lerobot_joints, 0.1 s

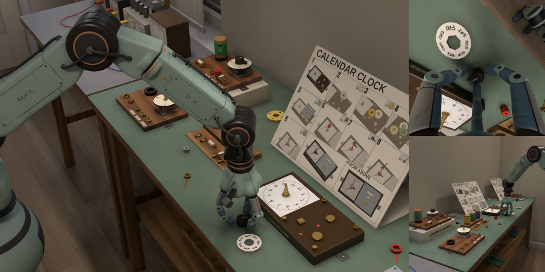R joints 32 40 84 7 47 -134, 461 -310 22, 0 -1 -100, -13 99 -1, 42, tips 0 -29 147, 25 15 146, -25 15 147. Torso joints 221. Camera -102 -1228 979, 38 74 -56, 87 -50 -6
{"j1.pos": 32.3, "j2.pos": 40.5, "j3.pos": 84.2, "j4.pos": 6.8, "j5.pos": 47.0, "j6.pos": -134.1, "grip.pos": 29, "thumb_x.pos": 0.0, "thumb_y.pos": -29.2, "thumb_z.pos": 146.8, "index_x.pos": 24.7, "index_y.pos": 14.7, "index_z.pos": 146.5, "middle_x.pos": -24.9, "middle_y.pos": 14.6, "middle_z.pos": 146.9, "t1.pos": 220.8}

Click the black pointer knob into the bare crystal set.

{"j1.pos": 32.3, "j2.pos": 40.5, "j3.pos": 84.3, "j4.pos": 6.8, "j5.pos": 46.9, "j6.pos": -134.1, "grip.pos": 25, "thumb_x.pos": 0.0, "thumb_y.pos": -23.2, "thumb_z.pos": 146.8, "index_x.pos": 20.7, "index_y.pos": 11.6, "index_z.pos": 146.5, "middle_x.pos": -19.9, "middle_y.pos": 11.6, "middle_z.pos": 146.9, "t1.pos": 220.8}
